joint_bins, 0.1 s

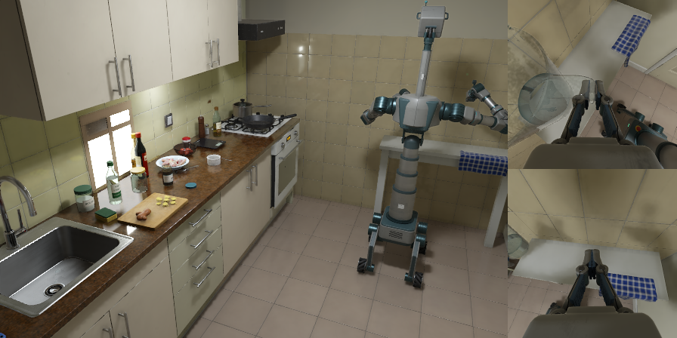R joints 50 65 -20 127 -120 77 35, 524 -310 1195, 83 17 -53, 20 -98 -1, 0. L joints 55 25 -43 115 -124 80 7, 517 -8 1073, 44 -61 -67, -84 -54 -6, 8. Torso joints 384. Base. Camera -2768 -127 1892, 83 39 -40, 43 -90 0

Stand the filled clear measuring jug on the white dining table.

128 128 128 128 128 128 128 1 121 126 124 123 115 120 131 0 128 128 128 128
